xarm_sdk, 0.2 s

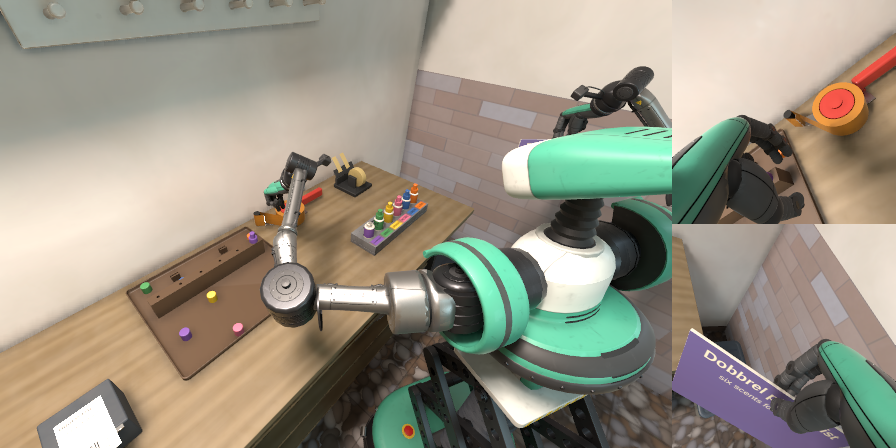R 395 -394 342, 0 0 -100, 94 -33 0, 0, tips 16 39 124, 24 52 126, 5 52 125, -10 43 56, -22 42 51. L 567 420 166, 0 0 -100, -90 -44 1, 42, tips 15 -18 124, 24 -75 125, 6 -75 125, -10 -41 66, -21 -39 60. Base. Camera -177 538 717, 72 -27 -63, -34 -94 2
right.set_servo_cartesian([395.2, -394.3, 342.3, 179.9, 0.0, 70.4])
right.set_gripper_position(0)
right.move_thumb(15.5, 39.3, 124.0)
right.move_index(24.4, 52.3, 125.8)
right.move_middle(5.2, 52.2, 125.3)
right.move_ring(-10.1, 43.1, 55.9)
right.move_little(-21.8, 41.6, 50.8)
left.set_servo_cartesian([567.0, 420.1, 165.8, 179.7, -0.1, -63.6])
left.set_gripper_position(373)
left.move_thumb(14.8, -18.0, 124.1)
left.move_index(23.6, -75.4, 125.3)
left.move_middle(6.4, -74.9, 125.4)
left.move_ring(-9.7, -40.7, 66.0)
left.move_little(-21.4, -38.7, 59.8)
base.move(0.0, 0.0, 0.0)

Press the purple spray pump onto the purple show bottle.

right.set_servo_cartesian([394.9, -394.2, 342.6, 179.9, 0.1, 70.4])
right.move_thumb(17.1, 58.6, 116.0)
right.move_index(21.3, 41.9, 121.6)
right.move_middle(5.0, 43.9, 121.0)
right.move_ring(-10.4, 42.5, 56.2)
right.move_little(-21.5, 41.6, 50.8)
left.set_servo_cartesian([572.7, 474.8, 158.8, 180.0, 0.3, -61.2])
left.move_thumb(14.8, -18.1, 124.1)
left.move_index(23.6, -75.0, 125.3)
left.move_middle(6.3, -74.7, 125.4)
left.move_ring(-9.8, -40.9, 65.2)
left.move_little(-21.2, -38.7, 59.8)
base.move(0.0, -0.2, 0.0)
